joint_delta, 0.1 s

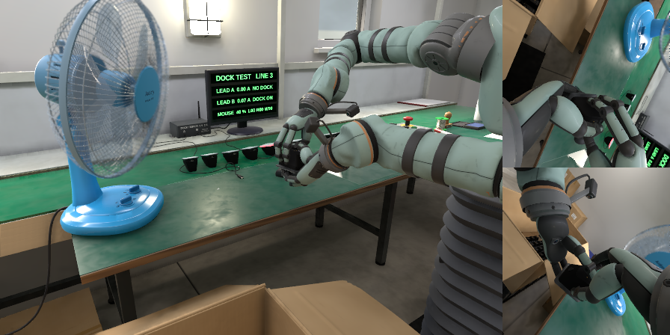R joints -35 86 22 137 45 -39 63, 385 -360 898, 25 5 -97, 95 17 25, 31, tips 14 17 104, 19 60 105, 4 61 105. L joints 75 -9 -68 63 76 -38 157, 385 -363 895, -19 -98 5, -29 11 95, 43, tips 13 -12 104, 18 -68 106, 4 -66 106. Torso joints 207. Camera 816 171 1118, -50 -80 -33, -85 53 -1

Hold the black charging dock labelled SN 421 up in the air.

R500500499500500500500485t501530489i499480494m499489496 L500500500500500500500482t502471493i499520496m500509497
